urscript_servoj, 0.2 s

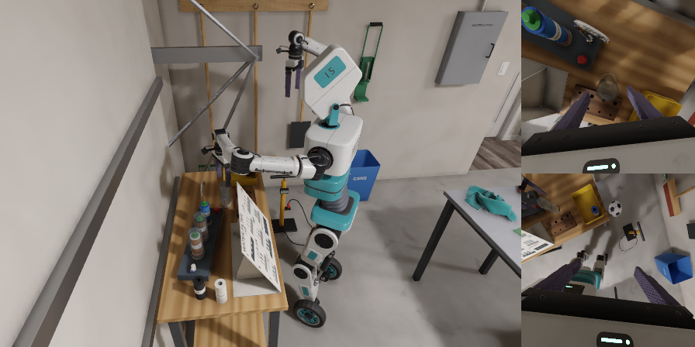R joints 162 30 -117 80 -33 115 -132, 329 -188 541, 0 0 -100, 0 -100 0, 128. L joints 104 39 -106 86 -78 84 104, 522 227 165, 0 0 -100, 87 -50 0, 88. Torso joints 392. Base. Camera -220 1298 1105, 36 -74 -57, -89 -45 1
servoj([2.8282, 0.5182, -2.0386, 1.3954, -0.5676, 2.0054, -2.2971]) # right
rq_move(0) # right
servoj([1.8193, 0.6867, -1.8567, 1.5005, -1.3660, 1.4618, 1.8225]) # left
rq_move(80) # left
set_torso([0.392])
set_base([0.000, 0.000, 0.0000])

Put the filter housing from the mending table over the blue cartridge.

servoj([1.8193, 0.6842, -1.8571, 1.4998, -1.3665, 1.4629, 1.8249]) # left
set_base([0.000, 0.000, 0.0001])
